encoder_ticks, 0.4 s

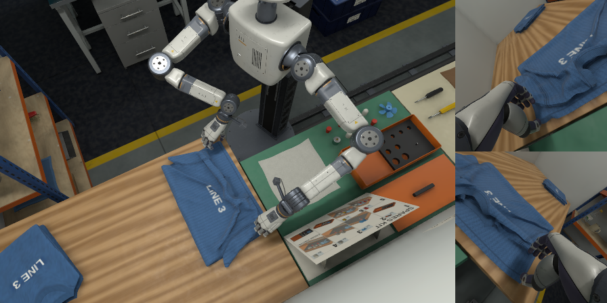R joints 79 6 -109 113 39 -95 119, 414 56 871, 0 0 -100, 100 -10 0, 45, tips 15 17 124, 21 77 125, 4 78 125, -13 78 122, -28 80 109. L joints 38 77 -54 92 84 -38 -9, 537 455 871, 0 0 -100, -95 32 0, 34, tips 15 -22 124, 21 -71 125, 4 -71 125, -13 -72 122, -27 -74 109. Torso joints 718. Base. Camera 820 589 2201, -28 -32 -91, -69 72 -4
2942,2122,812,3338,2487,971,3402,45,15,17,124,21,77,125,4,78,125,-13,78,122,-28,80,109,2476,2919,1438,3090,3006,1610,1946,34,15,-22,124,21,-71,125,4,-71,125,-13,-72,122,-27,-74,109,718,0,0,2048

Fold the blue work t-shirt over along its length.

2899,2117,780,3299,2439,994,3414,45,15,16,124,21,76,125,4,78,125,-13,78,122,-28,80,109,2445,2890,1427,3047,3010,1653,1912,33,15,-23,124,21,-71,125,4,-70,125,-13,-72,122,-27,-74,109,718,0,0,2048
